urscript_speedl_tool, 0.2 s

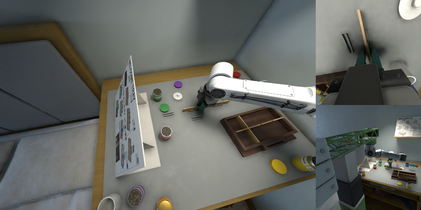R 240 503 307, 0 100 -1, -21 1 98, 21. Base. Head -12 58. Camera 540, 0 85 53, 100 0 0

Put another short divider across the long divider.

speedl(in_tool([0.000, 0.001, 0.003, 0.00, 0.00, 0.00]), a=5)
rq_move(255)
set_base([0.000, 0.000, 0.00])
set_head([0.00, 0.00])
